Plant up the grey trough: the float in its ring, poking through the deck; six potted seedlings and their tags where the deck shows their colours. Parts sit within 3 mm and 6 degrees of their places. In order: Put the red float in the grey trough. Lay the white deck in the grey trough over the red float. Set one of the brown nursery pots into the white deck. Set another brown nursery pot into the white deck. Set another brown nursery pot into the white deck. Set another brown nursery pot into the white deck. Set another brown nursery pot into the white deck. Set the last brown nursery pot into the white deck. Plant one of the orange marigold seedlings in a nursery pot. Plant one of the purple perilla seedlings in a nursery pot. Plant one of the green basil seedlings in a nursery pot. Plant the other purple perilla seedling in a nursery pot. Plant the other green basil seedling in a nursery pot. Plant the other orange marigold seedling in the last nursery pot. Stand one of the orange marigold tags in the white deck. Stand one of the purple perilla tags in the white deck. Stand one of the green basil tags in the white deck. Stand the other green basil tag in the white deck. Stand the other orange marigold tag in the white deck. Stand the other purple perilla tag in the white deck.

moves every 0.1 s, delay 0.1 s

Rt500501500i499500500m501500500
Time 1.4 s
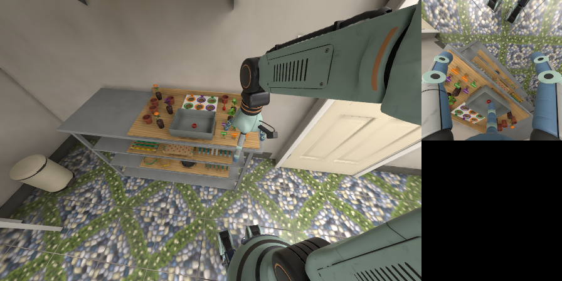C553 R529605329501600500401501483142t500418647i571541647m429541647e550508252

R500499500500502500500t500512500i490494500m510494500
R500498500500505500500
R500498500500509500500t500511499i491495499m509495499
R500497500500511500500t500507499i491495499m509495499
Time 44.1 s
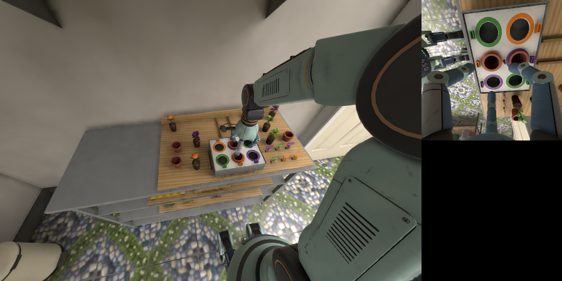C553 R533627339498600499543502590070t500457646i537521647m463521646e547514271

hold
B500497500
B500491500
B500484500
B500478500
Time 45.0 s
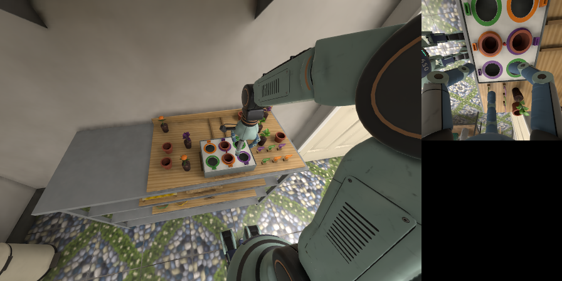C553 R534627339498600499543502590070t500457646i537521647m463521646e547514271

B500465500
B500467500
B500469500
B501472500
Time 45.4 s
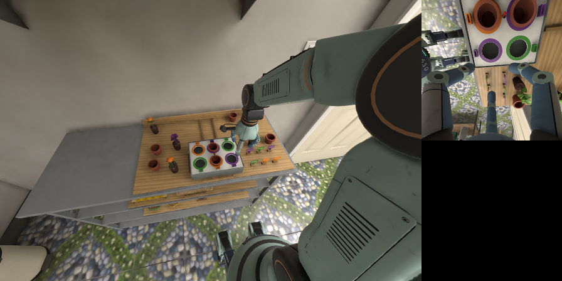C553 R534627339498600499543502590070t500457646i537521647m463521646e547514271

B501477501
B500482501
B500488500
B500494500
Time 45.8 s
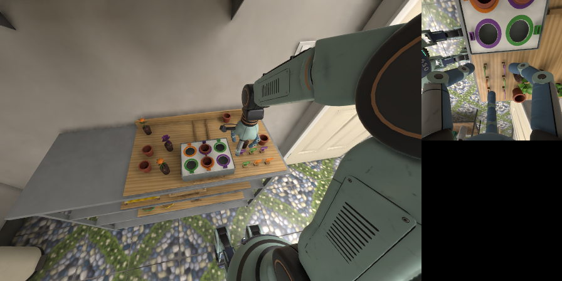C553 R533627339498600499543502590070t500457646i537521647m463521646e546514271

hold
hold
hold
hold
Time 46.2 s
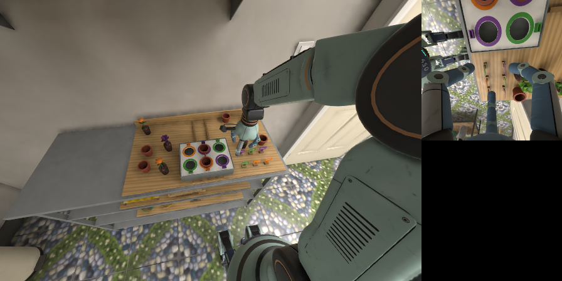C553 R534627339498600499543502590070t500457646i537521647m463521646e547514271

R500492503500499500500
R499485508500498500500
R498487519501496500500
R497493531501494500500
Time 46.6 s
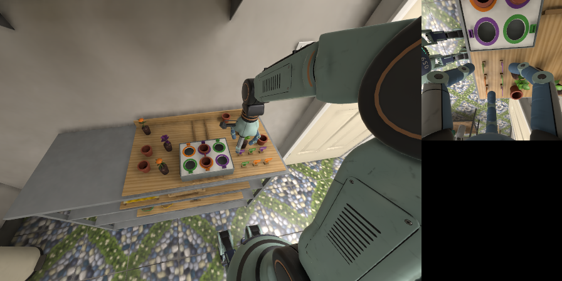C553 R533623343498600499540501592070t500457646i537521647m463521646e547514272

R496502542501492500500
R495509549502490500500
R495512551503489500500
R495512552503488500500
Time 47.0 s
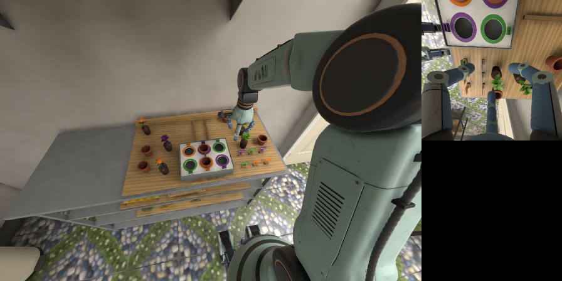C553 R531625363499600501526500596070t500457646i537521647m463521646e544522287

R495512552503488500500
R495513552503488500500
R495513552503488499500
R495513552504488499500
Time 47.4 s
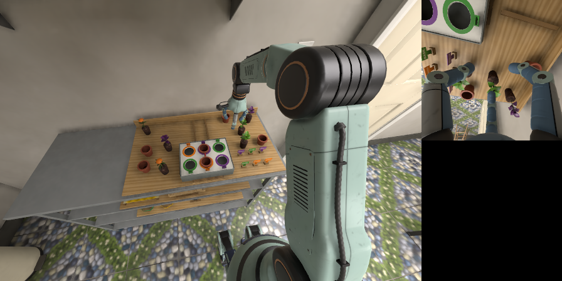C553 R529630386499600503509497600070t500457646i537521647m463521646e542536305

R495513552504488500500
R496513551503488500500
R496516546503490499500
R496520539503491499500
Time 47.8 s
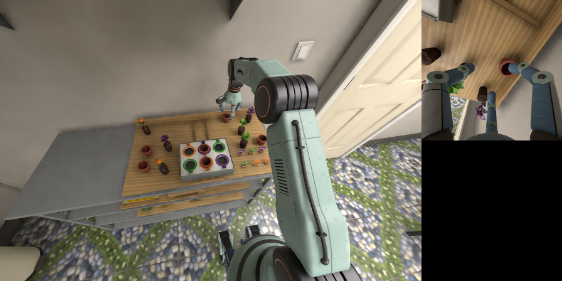C553 R527636407499600506492494599070t500457646i537521647m463521646e540557320

R497523529503493500500
R499525520502496500500
R499522511501498500500
R499518506501498500500
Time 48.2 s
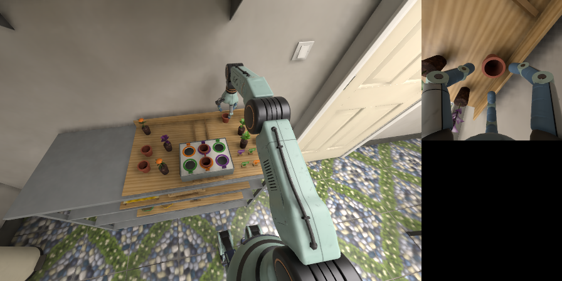C553 R526646417499600507484493598070t500457646i537521647m463521646e539574327

R500510503
hold
hold
hold
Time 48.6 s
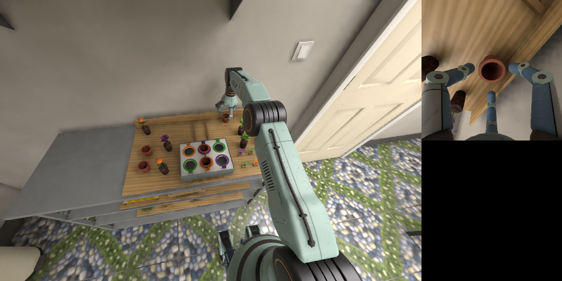C553 R526649418499600508483492598070t500457646i537521647m463521646e539576328

R498505499t500505500i495498500m504498500
R496510499501501500500
R497510499t500505500i495498500
R499507500500500500500t500505500i496497500m504498500
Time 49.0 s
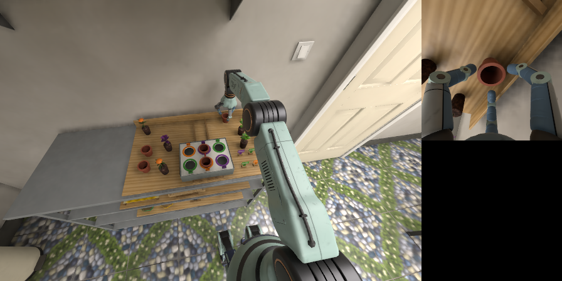C553 R525652417499600509484491598061t500461647i533520647m466519646e539575327

R500504500t500505500i496497500m504498500
Rt500505500i496497500
R500500500t500505500i495497500m504498500
Rt500501500i498499500
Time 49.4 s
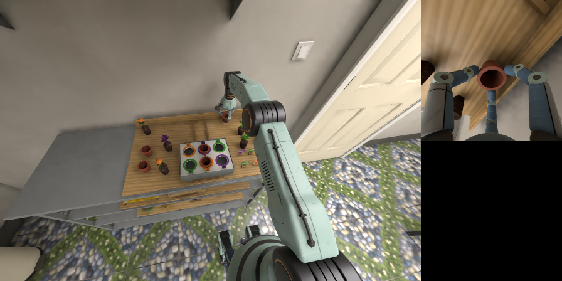C553 R525653417499600509484491598052t500467647i529517647m469518646e539576328

Rt500502499i496498498
Rt500507498i491495497m508495498
Rt500511497i486492495m513492496
Rt500511497i486492495m514492495
R500498500
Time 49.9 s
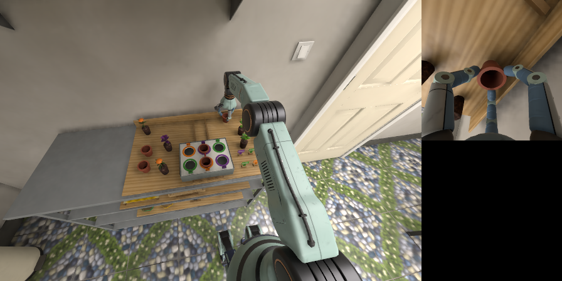C553 R525653417499600509484491598050t500468646i528516646m470517646e539576327

R500491499i487492495
R499482497
R497477488500499500500
R495475477500498500500
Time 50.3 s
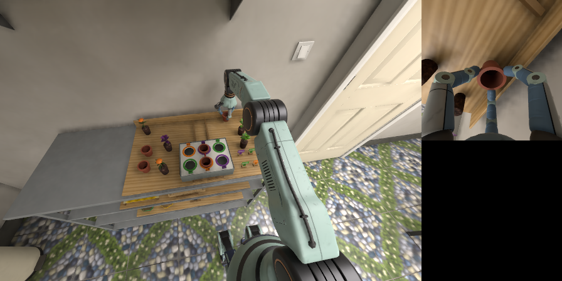C553 R525648416499600509484491598049t500468646i528516646m471516646e539569325

R492478465500497500500
R490484456499497499500
R489487451499496499500
R489488449499496500500
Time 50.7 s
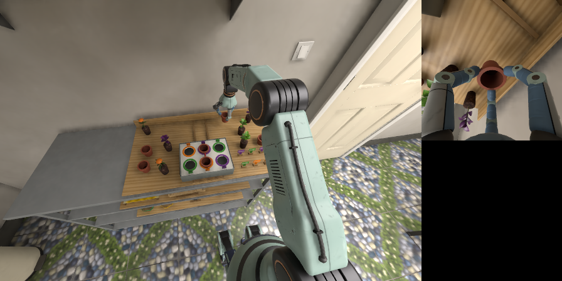C553 R521640400499600509479491597049t500468646i528516646m471516646e538546312

R489488450499496500500
R489488451499496500500
R488489451499496500500
R489489452499496500500i488491496m513494496
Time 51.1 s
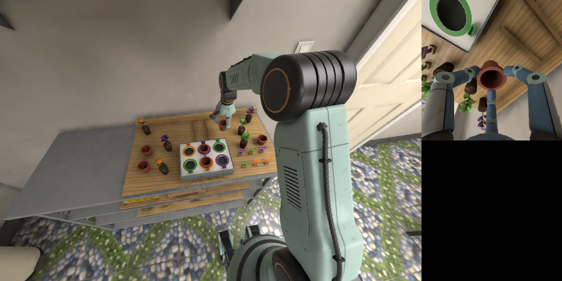C553 R516634378498600509473490596049t500468646i528516646m471516646e538530297

R490491456499497500500
R491494462498497500500
R493501469
R494508476499498500500
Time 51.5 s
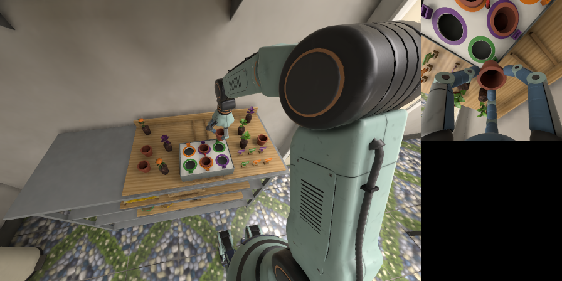C553 R512632358498600508468491594049t500468646i528516646m471517646e538521286

R497512486
R498513493
R499509498
hold
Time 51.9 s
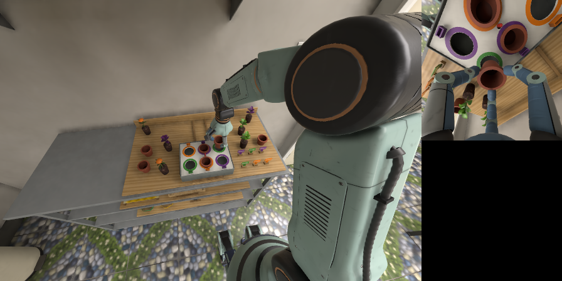C553 R511636354498600508467492594049t500468646i528516646m471517646e538521285

Rm512492496
hold
R500501500
R500508500499500500500
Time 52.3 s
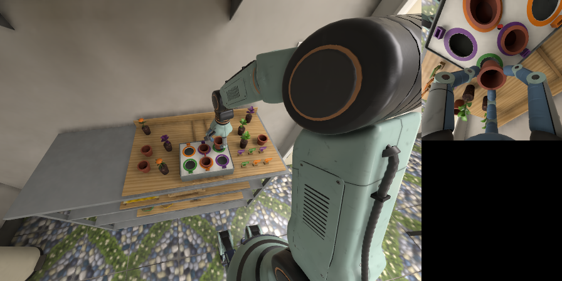C553 R511637354498600508467492594049t500468646i528515646m471517646e538522285

R500515500498500500500
R500519500
R500520500
R500516500i487493496
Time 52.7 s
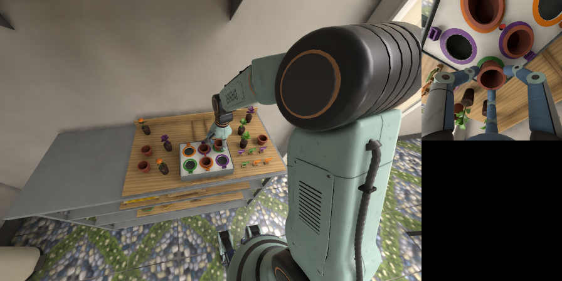C553 R511643354498600506467494594049t500468646i528515646m471516646e536525290

R500511500
R500506500
hold
hold
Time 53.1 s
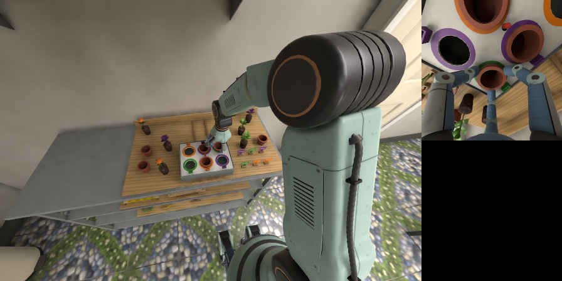C553 R511647354498600506467494594049t500468646i528516646m471516646e535526292

R500501500t500505498i493496498m507496498
R500500500t500499500i499500500m501500500
R500499500t500498500i502501500m498501500
R500497500t500496500i504502500m497502500
R500490500t500491500i509505500m492505500
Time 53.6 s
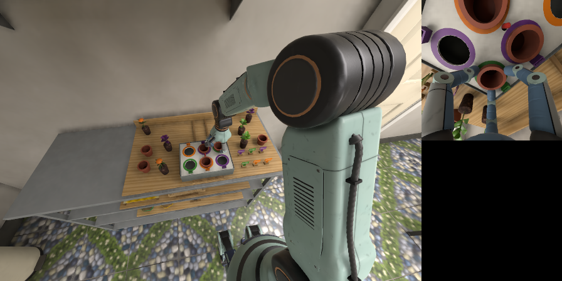C553 R511647354498600506467494594053t500466646i529517647m469517646e536526291

R498482500t500491500
R489476500500501500500t500494500m496503500
R478475500i502501500
R464480501499502500500
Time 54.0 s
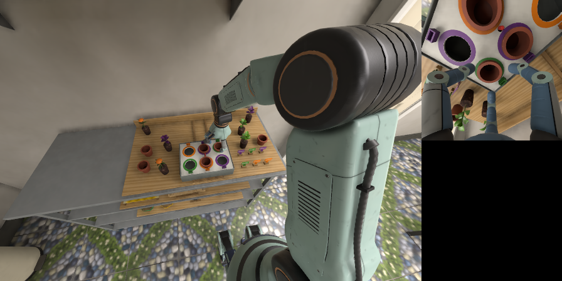C553 R507639354498600506468493594070t500457646i537522647m463521646e535523287

R453487500499503501500
R448491500499504501500
R446491500499504501500
R447492500499504501500
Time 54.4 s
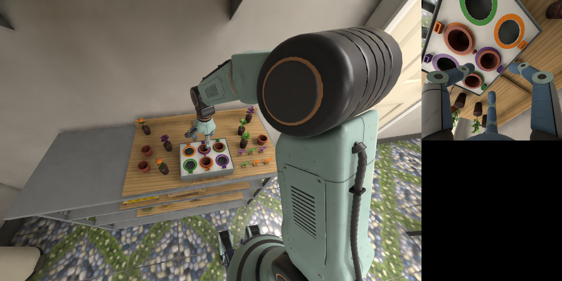C553 R487633354498600505472494596070t500457646i537522647m463522646e527526288

R446492500500504501500
R447492500500504501500
R447492500499504501500
R447494500499504501500
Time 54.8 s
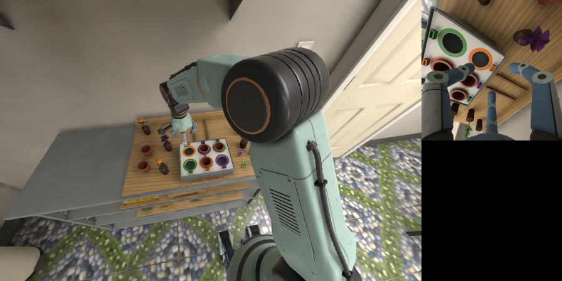C553 R464629354497600505478495598070t500457646i537522647m463522646e516533291

R446495500500504501500
R447498500500504501500
R447502500499504501500
R447509500499504501500
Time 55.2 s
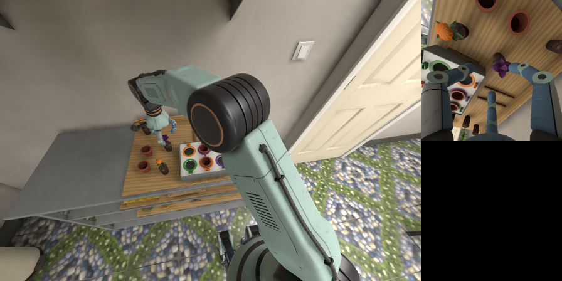C553 R437627354497600504486496599070t500457646i537522647m463522646e501547295

R451517500500504501500
R459525500500503501500
R469531500500502501500
R480532501
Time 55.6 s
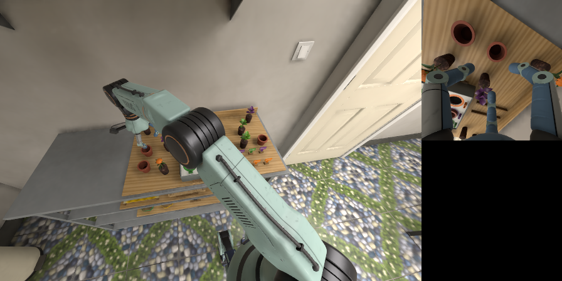C553 R420635354497600503490497599070t500457646i537522647m463522646e488567297

R488530501500501501500
R494525500
R498519500
R500511500
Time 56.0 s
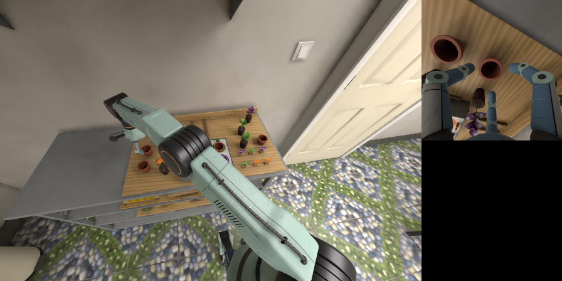C553 R416647354497600503492497600070t500457646i537522647m463522646e485576298

hold
hold
hold
R500505500500501500500t500504500i496497500m504498500
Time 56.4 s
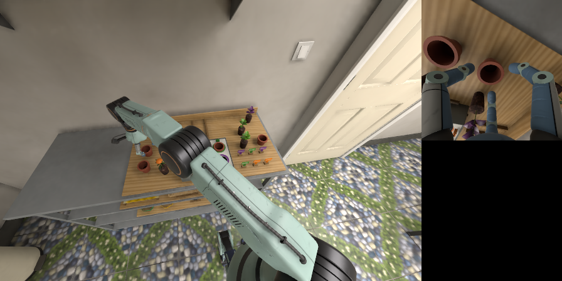C553 R416649354496600503492497600070t500457646i537522647m463522646e485575298

R501510499
R501510499t500505500i495497500m504498500
R500506500t500504500i495497500m504498500
Rt500504500i495497500m504498500
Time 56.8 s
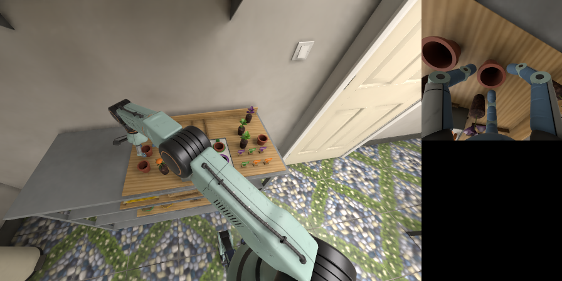C553 R416652354496600503493497600061t500461646i533519647m466520646e485576298

Rt500504500i495497500m504497500
Rt500504500i495497500m504497500
Rt500504500i495497499m504497500
Rt500502499m503498499
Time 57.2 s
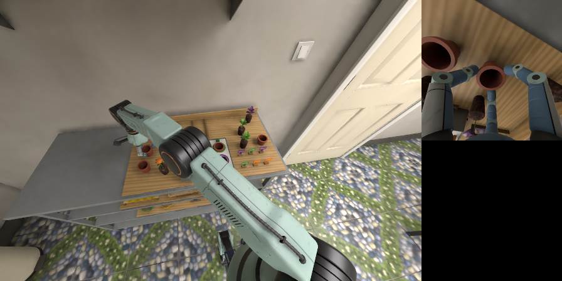C553 R416653354496600503493497600052t500465647i529516647m470517647e485576298

Rt500506498i491495496m508495497
Rt500510497i486492495m514492495
Rt500511497i486492495
R500498500
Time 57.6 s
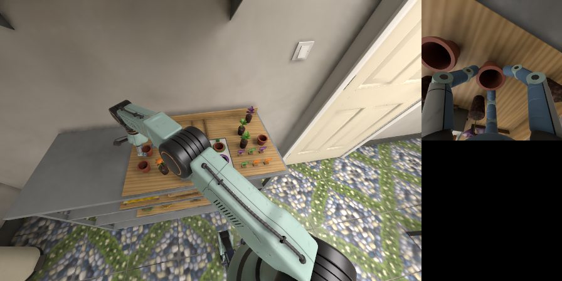C553 R416653354496600503493497600050t500466646i527515646m471516646e485576298

R500491500
R500481500
R502471500
R505464500
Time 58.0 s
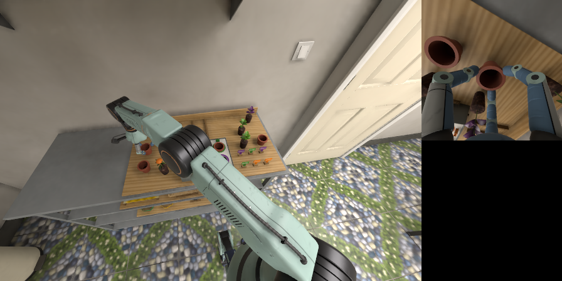C553 R416645354496600503493497600049t500466646i527515646m471516646e486573298

R510459499
R517456498
R527460497
R536465496
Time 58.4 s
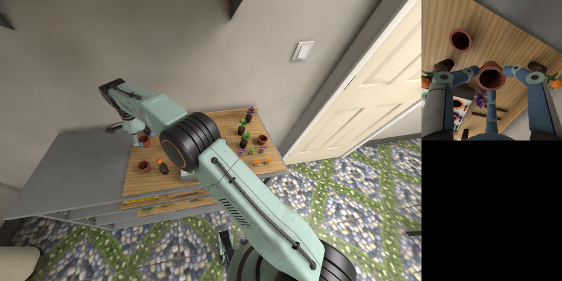C553 R424627353496600503492496600049t500466646i527515646m471516646e493557295

R544476496
R548486496
R550494495499500499500
R550500495
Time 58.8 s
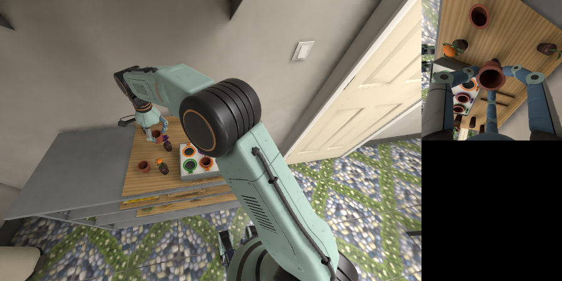C553 R444620351496600503492497600049t500466646i527515646m471516646e508538291

R550506495
R548510496
R541515496
R533520497
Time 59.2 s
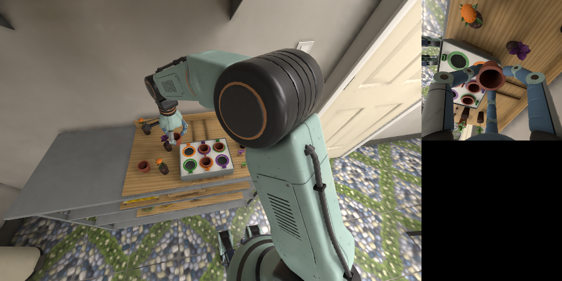C553 R465625349496600503492497600049t500466646i527515646m471516646e519529288

R522523498
R514523499
R507521499
R503516500
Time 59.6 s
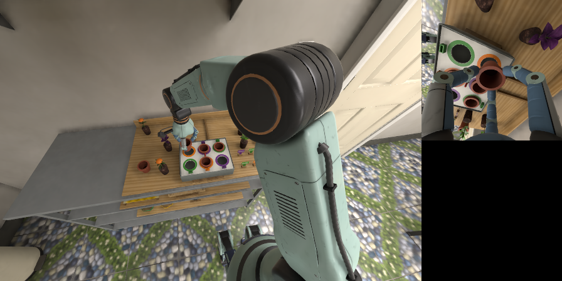C553 R472635348497600502492498600049t500466646i527515646m471516646e521529289

R501508500
hold
hold
hold
R500509501499500499500
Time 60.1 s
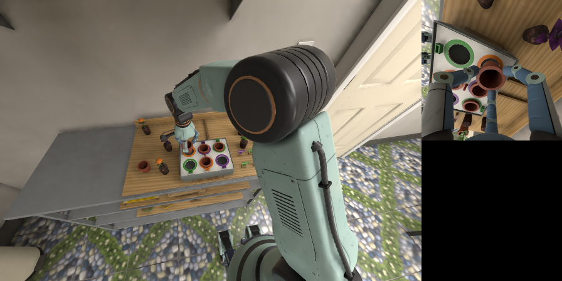C553 R472637348497600502492497600049t500466646i527515646m471516646e521529289

R500517501498500498500
R500522501
R500521500
R500517500
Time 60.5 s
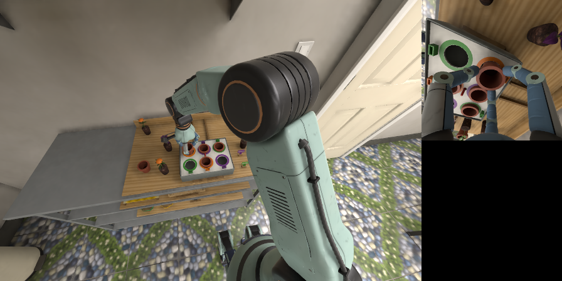C553 R472644348499600500492500600049t500466646i527515646m471516646e518533293

R500512500
R500506500
hold
hold
